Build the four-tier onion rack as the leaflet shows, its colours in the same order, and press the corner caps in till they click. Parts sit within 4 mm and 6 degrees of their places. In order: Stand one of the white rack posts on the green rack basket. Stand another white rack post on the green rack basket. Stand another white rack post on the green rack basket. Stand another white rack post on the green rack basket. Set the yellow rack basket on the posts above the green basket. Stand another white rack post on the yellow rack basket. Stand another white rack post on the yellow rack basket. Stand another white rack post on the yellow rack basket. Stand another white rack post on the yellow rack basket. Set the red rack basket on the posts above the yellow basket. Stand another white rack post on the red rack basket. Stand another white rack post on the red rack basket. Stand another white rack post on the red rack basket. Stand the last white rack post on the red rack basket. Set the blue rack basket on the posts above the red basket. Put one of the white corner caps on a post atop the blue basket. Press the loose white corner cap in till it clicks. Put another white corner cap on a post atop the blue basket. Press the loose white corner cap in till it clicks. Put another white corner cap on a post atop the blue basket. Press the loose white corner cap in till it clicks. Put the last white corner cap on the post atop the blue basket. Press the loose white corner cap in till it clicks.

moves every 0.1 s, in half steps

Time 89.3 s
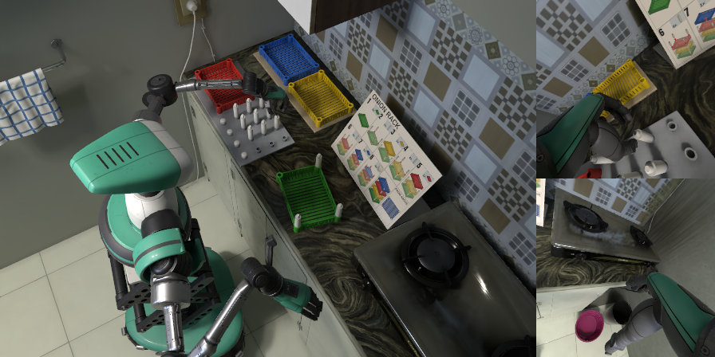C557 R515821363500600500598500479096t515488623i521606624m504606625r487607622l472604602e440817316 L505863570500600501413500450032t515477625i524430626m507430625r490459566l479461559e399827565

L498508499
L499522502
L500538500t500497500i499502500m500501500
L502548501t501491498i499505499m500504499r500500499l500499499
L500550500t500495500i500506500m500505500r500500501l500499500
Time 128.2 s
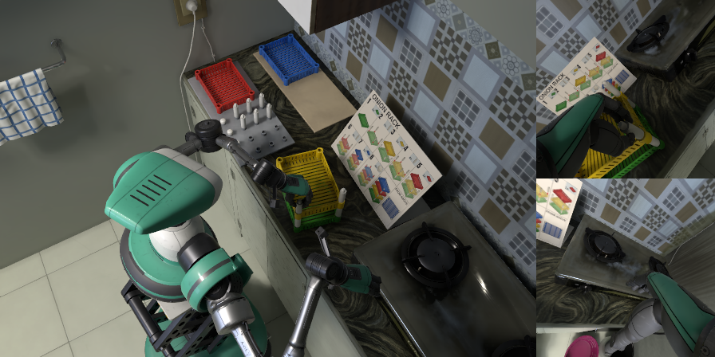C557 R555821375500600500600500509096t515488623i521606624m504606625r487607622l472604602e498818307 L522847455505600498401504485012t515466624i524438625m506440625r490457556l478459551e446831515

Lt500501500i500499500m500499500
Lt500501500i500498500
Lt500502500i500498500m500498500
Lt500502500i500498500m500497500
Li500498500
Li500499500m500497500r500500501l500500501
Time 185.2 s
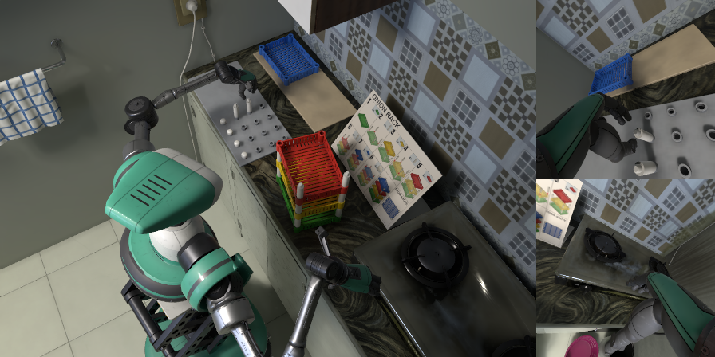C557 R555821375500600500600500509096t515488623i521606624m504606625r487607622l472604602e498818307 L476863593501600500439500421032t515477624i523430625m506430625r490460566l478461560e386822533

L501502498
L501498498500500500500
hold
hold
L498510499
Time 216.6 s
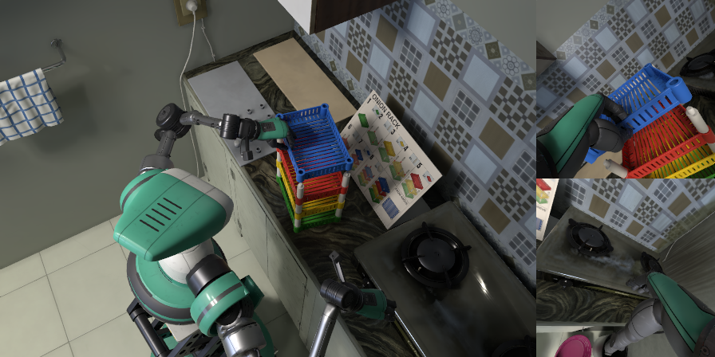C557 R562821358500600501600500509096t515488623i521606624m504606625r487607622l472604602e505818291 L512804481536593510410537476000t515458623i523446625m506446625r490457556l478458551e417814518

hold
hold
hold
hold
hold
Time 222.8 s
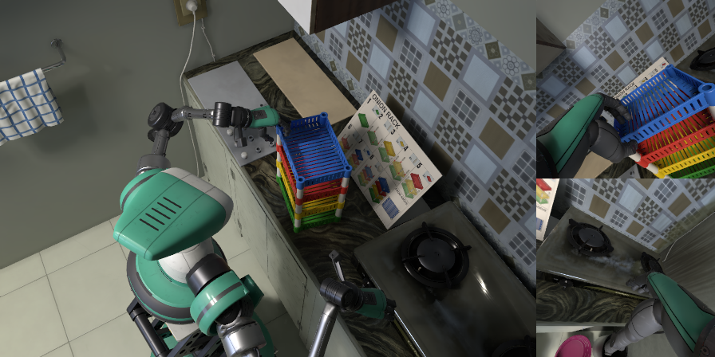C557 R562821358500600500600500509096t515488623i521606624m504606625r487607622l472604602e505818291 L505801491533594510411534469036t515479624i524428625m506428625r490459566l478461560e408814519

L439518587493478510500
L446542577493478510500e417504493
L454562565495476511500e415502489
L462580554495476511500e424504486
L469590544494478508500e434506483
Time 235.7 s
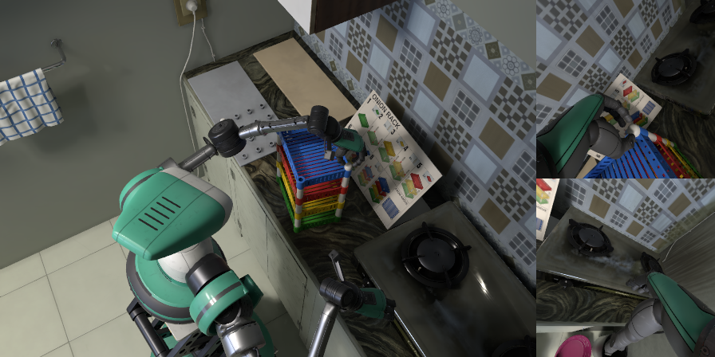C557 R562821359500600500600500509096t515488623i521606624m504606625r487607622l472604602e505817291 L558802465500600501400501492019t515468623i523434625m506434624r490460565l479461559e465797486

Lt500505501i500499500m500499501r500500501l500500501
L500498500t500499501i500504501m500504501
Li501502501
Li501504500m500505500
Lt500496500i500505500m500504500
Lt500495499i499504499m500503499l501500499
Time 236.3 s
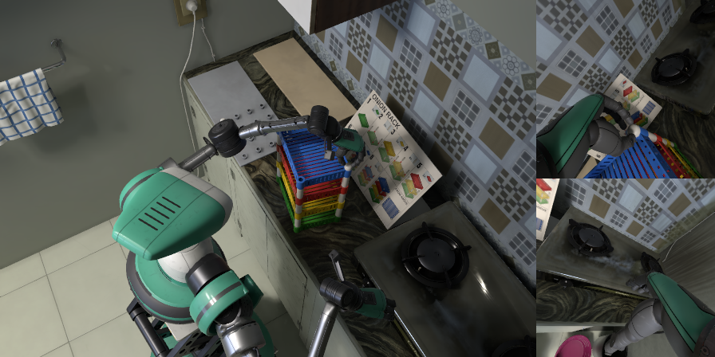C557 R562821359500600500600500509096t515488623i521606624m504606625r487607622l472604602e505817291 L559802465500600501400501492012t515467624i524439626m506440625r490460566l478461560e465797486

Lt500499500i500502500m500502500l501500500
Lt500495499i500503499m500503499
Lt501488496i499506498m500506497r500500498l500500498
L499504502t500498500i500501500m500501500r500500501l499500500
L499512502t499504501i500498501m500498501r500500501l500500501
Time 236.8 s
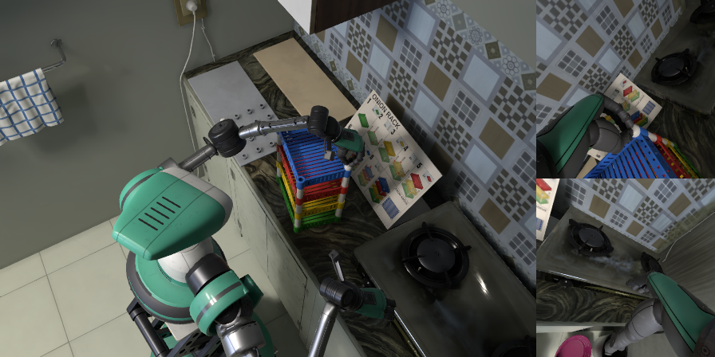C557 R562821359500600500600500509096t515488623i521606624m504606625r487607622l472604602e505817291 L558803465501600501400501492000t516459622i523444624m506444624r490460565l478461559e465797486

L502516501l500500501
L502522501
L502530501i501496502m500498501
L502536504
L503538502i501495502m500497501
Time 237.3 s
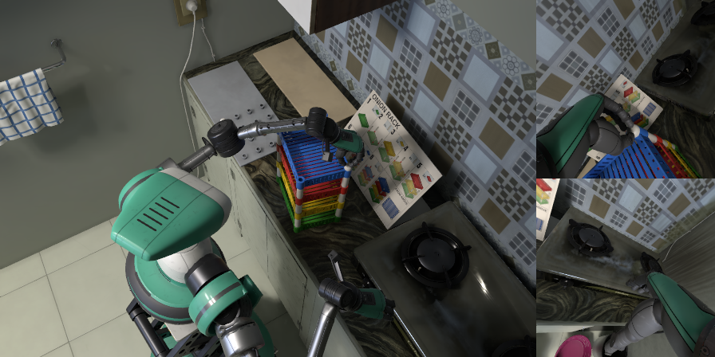C557 R562820358500600500600500509096t515488623i521606624m504606625r487607622l472604602e505817291 L558803465503600501400503492007t515465624i523445624m506443624r490460566l479461560e465799487

Li502494502
Li502493502
Li502492503m500497502
hold
L502524504i502491503
L500502503i503490503e502486494
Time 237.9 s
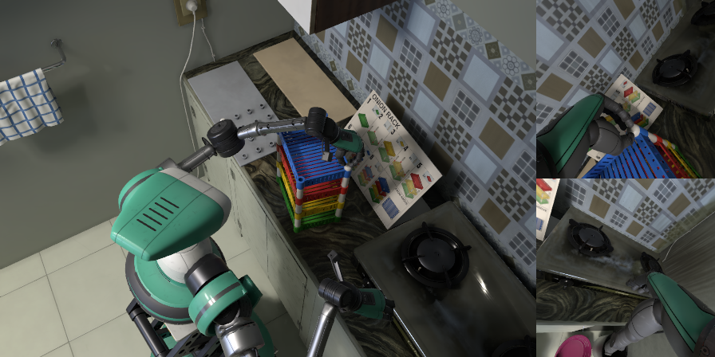C557 R561821358500600500600500509096t515488623i521606624m504606625r487607622l472604602e505817291 L558803465503600501400503492009t515465624i523443625m506441625r490460566l479461560e465799487

L496486502500498507500t500506500i502483502m500491501e496478495
L482474505500494503500t500512500i500484500m500483501
L453472508500490500500t501512501i499492499m500487500
L421480515500486500500t500509500i499498499m500494499
L400496520499482502500t500504500i499502499m500501499
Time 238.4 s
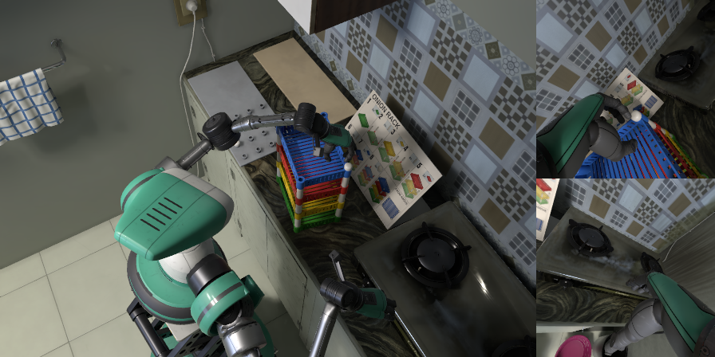C557 R562821358500600500600500509096t515488623i521606624m504606625r487607622l472604602e506818291 L547798468501600501401501483036t515478625i524426626m506426626r490460566l479461560e460797493

L393500523499480502500
L392502522499480502500
L392502522500480503500e423492558
L391502523500480503500e408472555
L390502525499480502500e401472550
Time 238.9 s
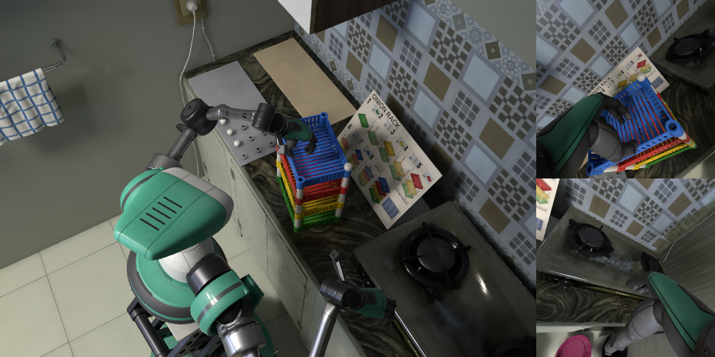C557 R562820359500600500600500509096t515488623i521606624m504606625r487607622l472604602e505818291 L518799473501600501406501466036t515479624i524428625m506428625r490460566l479461560e441797508

L395514531499480502500e402486541
L406530544499480502500e408508538
L421546557499480502500e412530531
L440558565499482502500e416538526
L452568572500482503500e417542520
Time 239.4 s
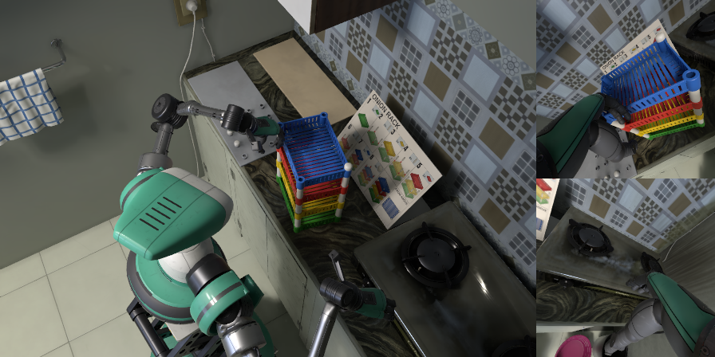C557 R562821359500600500600500509096t515488623i521606624m504606625r487607622l472604602e505818291 L497810486501600501414501450036t515479624i524428625m506428625r490460566l479461560e417801517

L460572574500480503500e416542515
L464574572499480502500e418532506
L464576572500480500500e417532500
L464574572500480500500
L464572572500480500500
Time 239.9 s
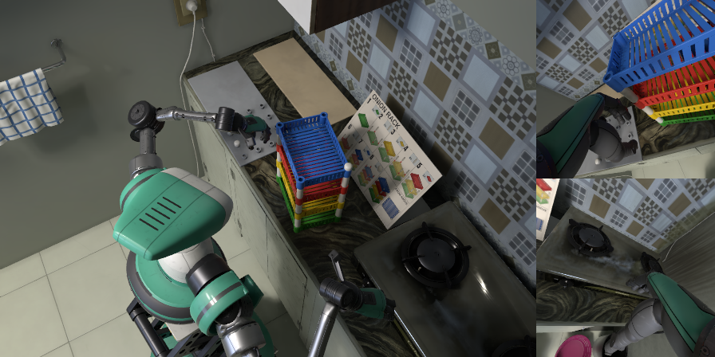C557 R562821359500600500600500509096t515488623i521606624m504606625r487607622l472604602e505818291 L487829505500600500424501435036t515479624i524428625m506428625r490460566l479461560e395810518

L464574572500480500500
L464574572500480500500
L464574572500480500500
L464574572500480500500
L464574572502480501500
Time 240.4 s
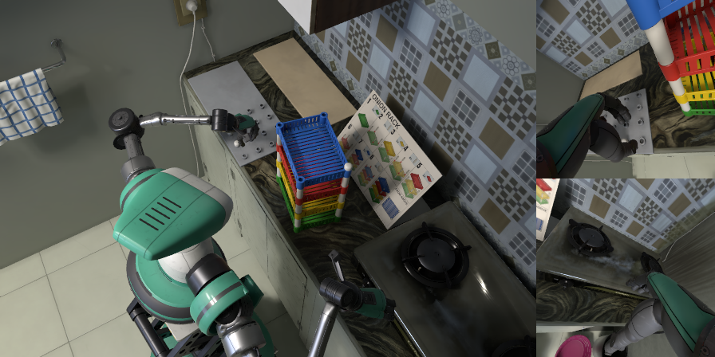C557 R562821359500600500600500509096t515488623i521606624m504606625r487607622l472604602e505818291 L477849524500600500437500422036t515479624i524428625m506428625r490460566l479461560e378814513

L465572574502482501500
L465574574500480500500
L464574572501480498500
L465572571501480498500
L466568566500482500500
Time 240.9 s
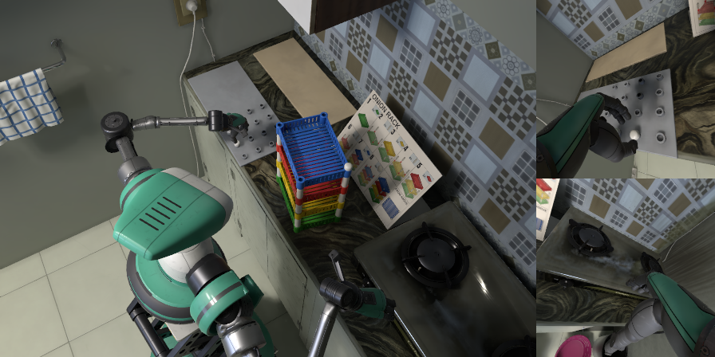C557 R562821359500600500600500509096t515488623i521606624m504606625r487607622l472604602e505818291 L467868543500600500452500412036t515479624i524428625m506428625r490460566l479461560e370815509

L475560553500486500500
L484550533
L492534514503496500500
hold
hold
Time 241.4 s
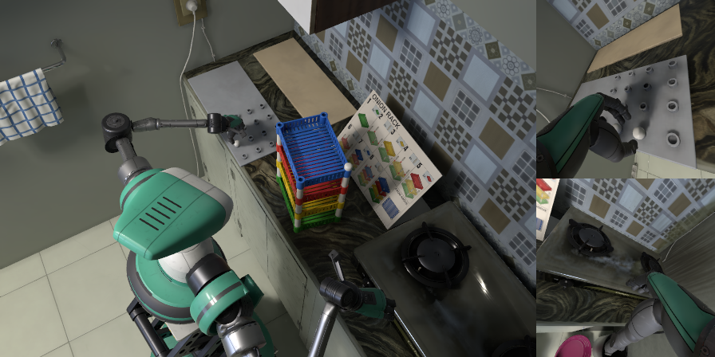C557 R562821359500600500600500509096t515488623i521606624m504606625r487607622l472604602e505818291 L464878549500600501457501410036t515479624i524428625m506428625r490460566l479461560e370816509

L501498498500500500500
hold
L500510500
L500530500
L500542500t500499500
L500544500t501493499i500503500m500503499r500500499l500500499
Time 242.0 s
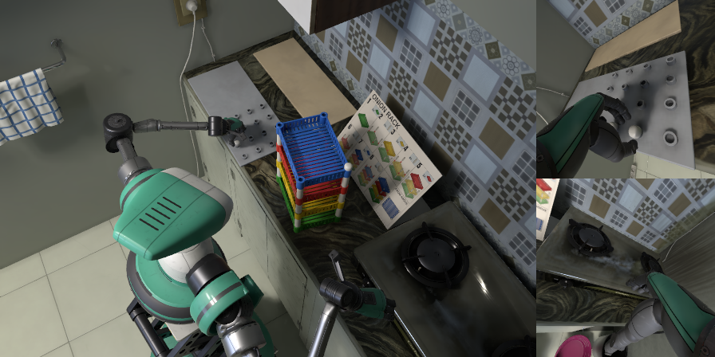C557 R562821359500600500600500509096t515488623i521606624m504606625r487607622l472604602e505818291 L464883549500600501457501410036t515479624i524428625m506428625r490460566l479461560e371817510

L502532501t500498500i500501500m500502500l501500500
L500516500t500495499i500502500m500503499
Lt501488497i499506499m500506498r500500498l500500498
Lt500498500i500501500m500501500r500500501l499500500
L500498500t500494499i500503500m500503500r500500498l500500499
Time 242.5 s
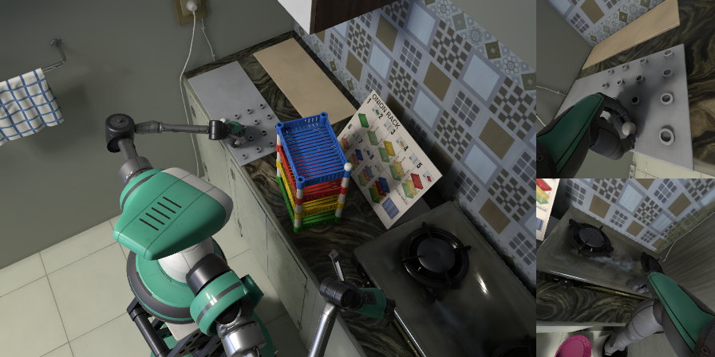C557 R562821359500600500600500509096t515488623i521606624m504606625r487607622l472604602e505818291 L464887549500600501457501410021t516469623i523432625m506433624r490460565l479461558e372818510

Lt499504501i501499500m500498501r500500501l500500501
Lt500494499i500504499m500503499r500500499l501500500
Lt501486496i499508498m500507498r500500497l500499498
Lt502481494i499510498m500509497r500500497l501500497
Lr500500497
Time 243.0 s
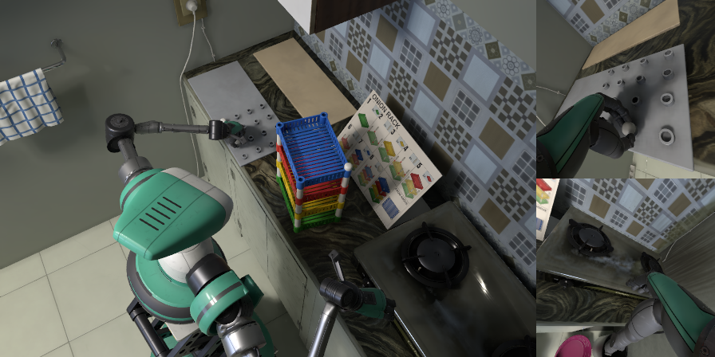C557 R562821359500600500600500509096t515488623i521606624m504606625r487607622l472604602e505818291 L464887549500600501457501410018t515467623i524434625m506435624r490460563l479460557e372818510

L500488500t502483494i499510497m500508497r500500497l501499498
L500468500m500509497l500499498
L502440494500502500500t502483494i498510497r500500497l500500498
L508416486500504500500t502482494r500499497l500500498
L515404472500510500500
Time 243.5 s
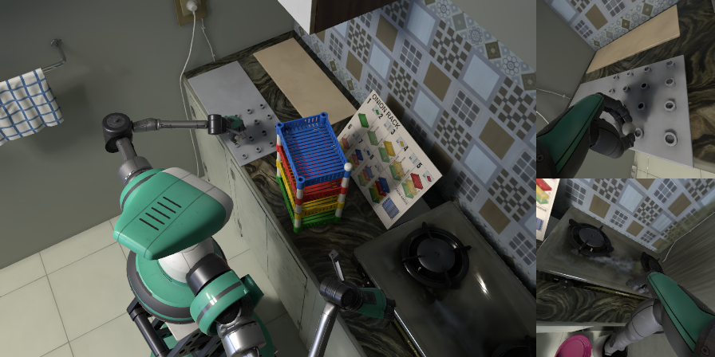C557 R562821359500600500600500509096t515488623i521606624m504606625r487607622l472604602e505818291 L465876548501600501456501410017t515467623i524435625m507435624r490460559l479460554e370816509

L523404457499518502500l500499498
L530408447499524502500r499499498
L533410443500526500500
L533412443500526500500
L533412443499526502500r500498499l500499499
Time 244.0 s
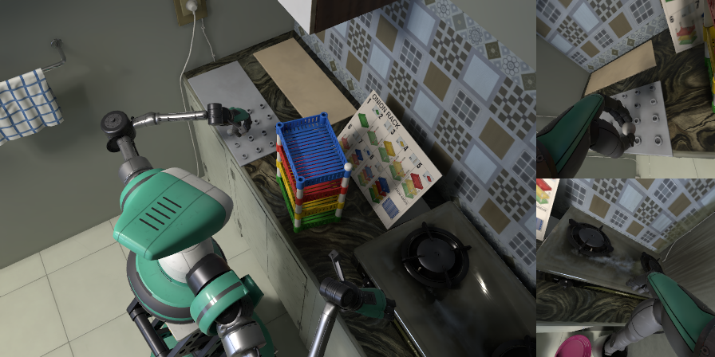C557 R562821359500600500600500509096t515488623i521606624m504606625r487607622l472604602e505818291 L473851535500600501439501421017t515467623i524435625m507435624r490458556l478459552e372814510

L534412441499524502500
L534412441500524500500e545490519
L533412443500526500500e549482517
L533410443500526500500e556482517
L534412441497526500500
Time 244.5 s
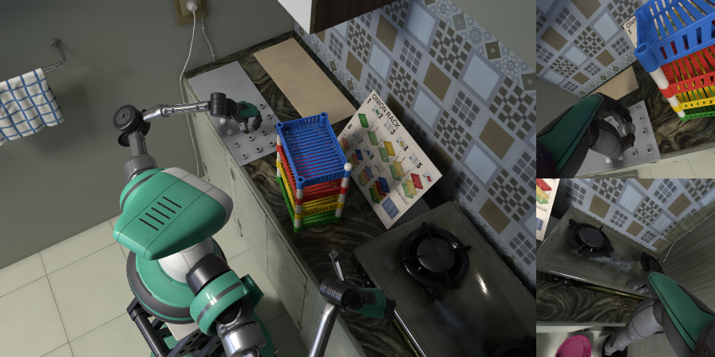C557 R562821359500600500600500509096t515488623i521606624m504606625r487607622l472604602e505817291 L482828519500600501422501437017t515467623i524435625m507435624r490457556l478458551e384811515

L533414443497524500500
L533414443500524500500
L534414441500526500500
L538418436500526500500
L542428427500524500500
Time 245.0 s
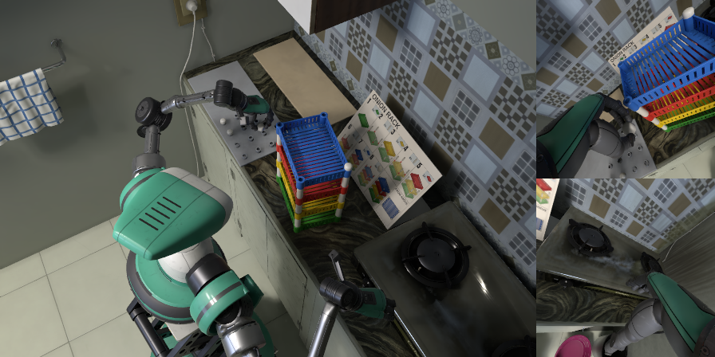C557 R562821359500600500600500509096t515488623i521606624m504606625r487607622l472604602e505817291 L491805504500600501410500457017t515467623i524435625m507435624r490457556l478458551e404805518

L547446418500524500500
L552466412500524500500e575468487
L556484407500526500500e573476483
L555494404500526500500e573480480
L557500405498524499500e573486476
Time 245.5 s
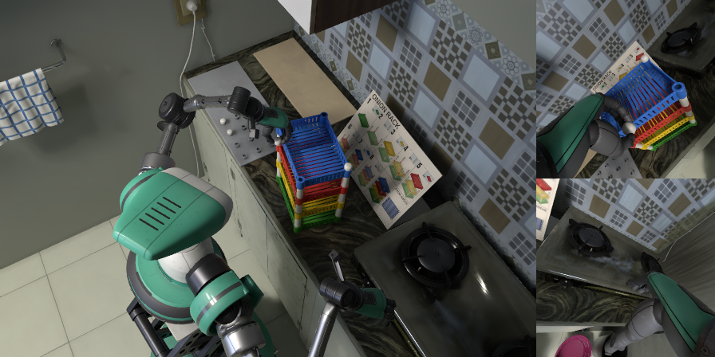C557 R562821359500600500600500509096t515488623i521606624m504606625r487607622l472604602e505818291 L506797481500600501402500479017t515467623i524435625m507435624r490457556l478458551e425798515

L557500405498524499500e568484469
L554500409500524500500e570488466
L550500411500524500500e568488462
L542506427498520499500e551494470
L529514452500512497500
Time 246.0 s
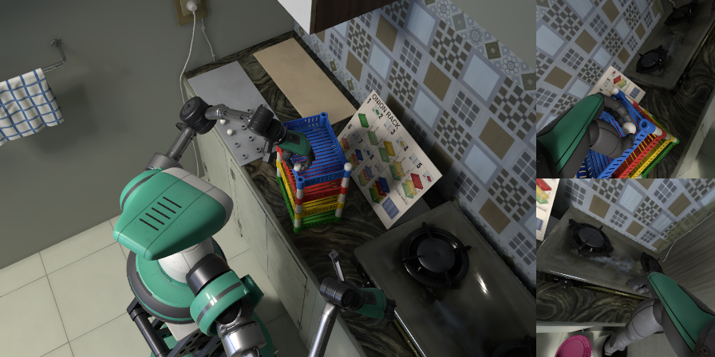C557 R562821358500600500600500509096t515488623i521606624m504606625r487607622l472604602e505817291 L520797458499600501400499499017t515467623i524435625m507435624r490457556l478458551e443794506

L513518478500506497500
L503510492
hold
hold
hold
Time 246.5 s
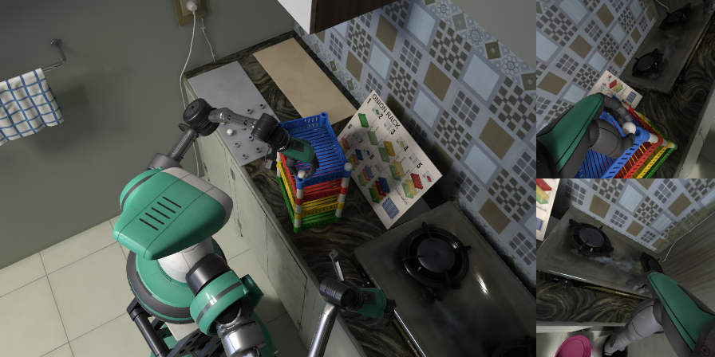C557 R562821359500600500600500509096t515488623i521606624m504606625r487607622l472604602e505817291 L522800455500600501400500502017t515467623i524435625m507435624r490457556l478458551e444795505

L497510500
L496522502
L498526503
L499522502
L500518500
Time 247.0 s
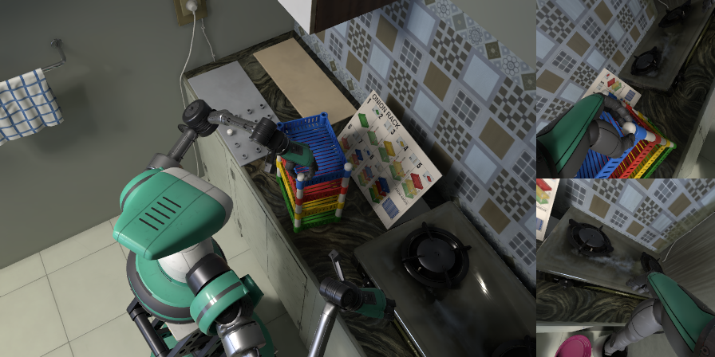C557 R562821359500600500600500509096t515488623i521606624m504606625r487607622l472604602e505817291 L521805455501600501400501502017t515467623i524435625m507435624r490457556l478458551e443798507

L500516500
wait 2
L500502500
hold
Lt502486496i499507498m499506498
Lt501495499i500502500m500502500
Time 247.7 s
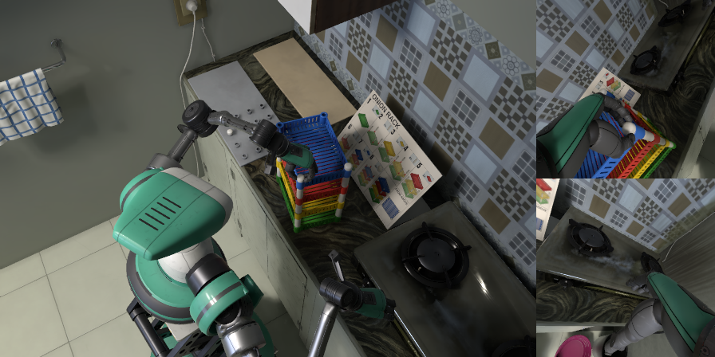C557 R562821359500600500600500509096t515488623i521606624m504606625r487607622l472604602e505817291 L521806455501600501400501502017t515467623i524435625m506435624r490457556l478458551e443799507

Lt500501500i500499500m500499500
Lt500501500i500499500
Lt500502500i500498500m500498500
Lt500502500i500498500m500497500
Li500498500
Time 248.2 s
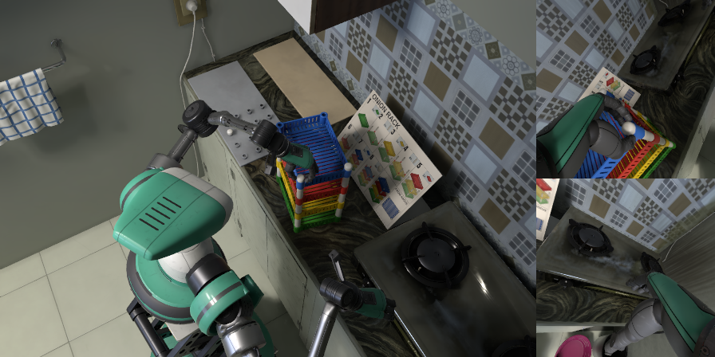C557 R562821359500600500600500509096t515488623i521606624m504606625r487607622l472604602e505817291 L521807455500600501400500502023t515470624i524432625m506432624r490457556l478458551e443799507

Lt500502500m500499500
L500496500t500504500r500501502l500501501
L500488500t500504501m500499501r500502506l501502505
L498480499t500501501i500501501m500501501r500503510l501503509
L498478499t500498500i499500500m500500501l501502507
L498482499t501490498i499504500m500504499r500500503l500500502
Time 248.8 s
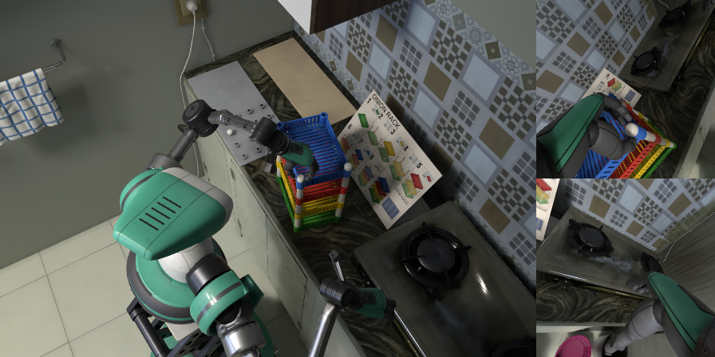C557 R562821359500600500600500509096t515488623i521606624m504606625r487607622l472604602e505817291 L521804455501600501400501502027t515473624i524431625m506432625r490460565l479461558e444797507

L500488500t500498500i500501500m500501500r500500501l500500501
Lt501492498i500505499m500505498r500500499l500500499
Lt499505501i501500500m500500501r500500501l500500501
Lt500501501i500502500m500502500r500500501
Lt499501502i500502501m500503501
Li500504500m500505500
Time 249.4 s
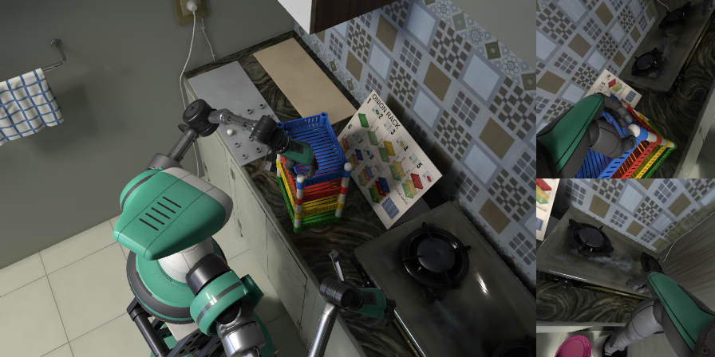C557 R562821359500600500600500509096t515488623i521606624m504606625r487607622l472604602e505817291 L521802455501600501400501502019t515470624i524435625m506436625r490460566l478461559e444797506

Lt500495500i500504500m500504500
Lt500497499i500501500m500501500
Lt501490497i499504499m500503499r500500499l501500499
L500502500t500499500i500501500m500500501r500500501l501500500
L500508500t501493498i500504499m500504499r500500499l500500499
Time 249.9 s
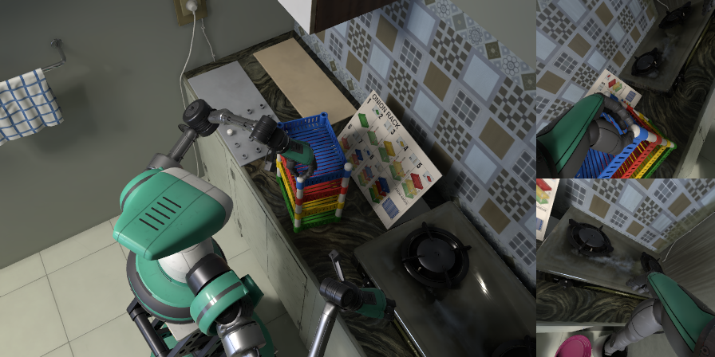C557 R562821359500600500600500509096t515488623i521606624m504606625r487607622l472604602e505817291 L521802455501600501400501502006t516462623i523440625m506440625r490460566l479461559e444797506

L499514502t501487495i499506498m499507497r500500497l500500498
L499520502t502480492i499510497m499509496r500500497
L499526502t501486494i499506498m500507497r500500497l501499497
L503532502t501493498i499504499m500500501r500500497
L505536503t501500500i499503499m501495503l500499498
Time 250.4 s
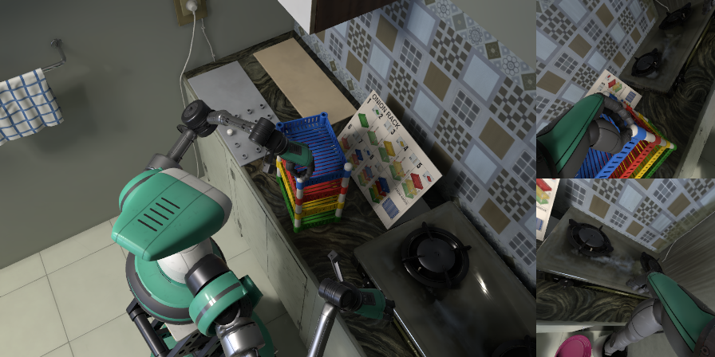C557 R562820358500600501600500509096t515488623i521606624m504606625r487607622l472604602e505817291 L521804454502600500400502502000t515457622i524440625m506448621r490460562l479460556e443798507

L505536506t501501501i499503499r500499498
hold
Lm500494503
hold
L505528503m500494504
L505508503
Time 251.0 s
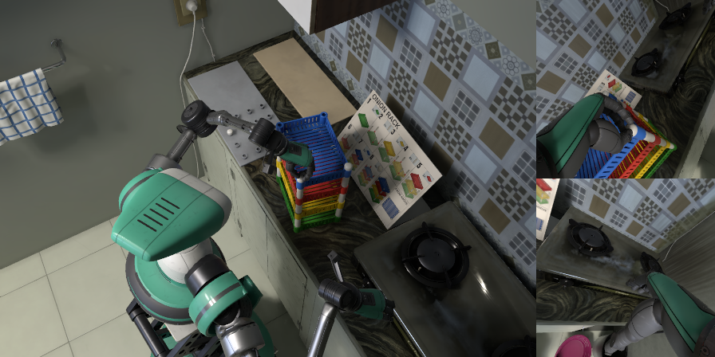C557 R561821358500600500600500509096t515488623i521606624m504606625r487607622l472604602e505817291 L521804454502600501400502502000t514458622i524439625m506448620r490459560l478460555e443798507

L504488505i499503499
L497474515500494503500t501505501i499500500m501491504r500500501l500501501
L485468528500488500500t500514502i500492501m501487503r500500503l501501503
L465478554500480500500t500519502i501487501m500485501r500500504l501501503e461490521
L450492578500476500500t500516501i501489500l501501503e437500534
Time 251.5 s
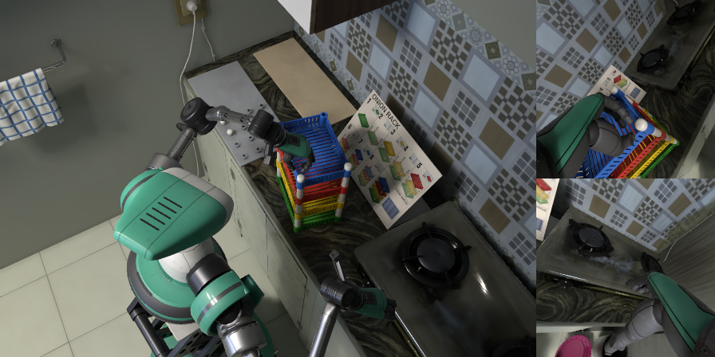C557 R562821358500600500600500509096t515488623i521606624m504606625r487607622l472604602e505817291 L518799461500600501400500494020t515470624i523434626m507434625r490459563l479461557e440796508

L444498593500472500500l500500502
L445500599500472500500r500500502l500500502
L447500597500472500500
L445502596500472500500r500501501
L446508594500472500500r500501501
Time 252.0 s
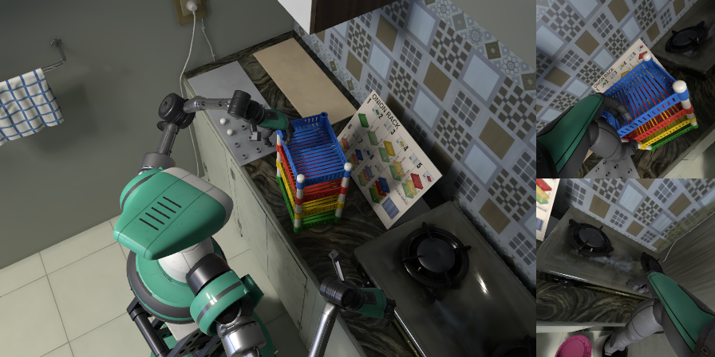C557 R562821359500600500600500509096t515488623i521606624m504606625r487607622l472604602e505818291 L503799485501600500405501469036t515479624i524428625m506428625r490459566l479461560e421799516

L446518594502472501500
L450536589500470503500e420524512
L453552584500470500500e421522505
L458566578500472500500
L459572572500472500500
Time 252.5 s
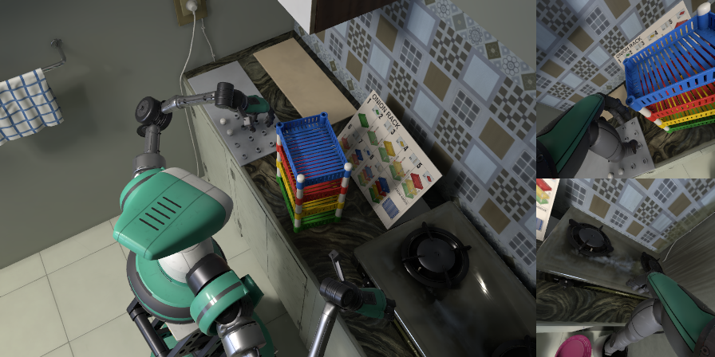C557 R562821359500600500600500509096t515488623i521606624m504606625r487607622l472604602e505818291 L490810508501600500416501445036t515479624i524428625m506428625r490460566l479461560e400806518

L462578568502472501500
L463578567502472501500
L463578567500472500500
L462578568500470500500
L462578568500470500500
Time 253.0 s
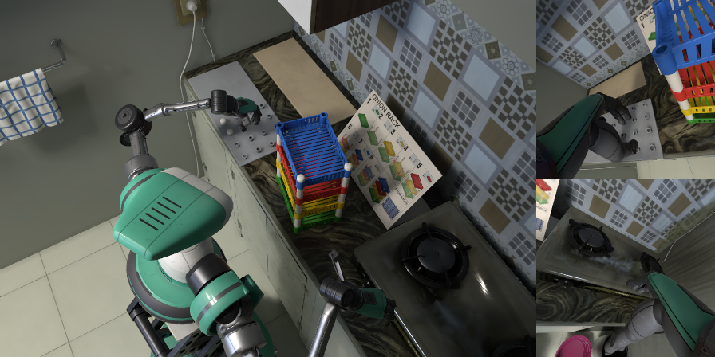C557 R562821359500600500600500509096t515488623i521606624m504606625r487607622l472604602e505818291 L479831526500600501434501425036t515479624i524428625m506428625r490460566l479461560e383812515

L462578568500472500500
L462578568500472500500
L462578568500470500500
L462578568500470500500
L463578567501472498500
